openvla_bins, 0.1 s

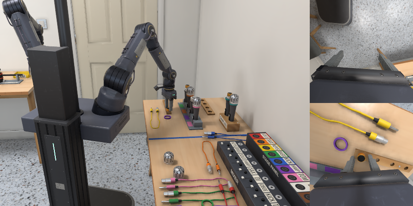R 89 30 1747, 0 92 38, -46 -34 82, 41. L -717 -234 1726, 0 92 38, -97 -10 23, 110. Base. Camera 734, 0 -92 -38

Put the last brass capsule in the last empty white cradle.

127 129 128 128 128 128 96 128 128 128 128 128 128 255 128 128 128
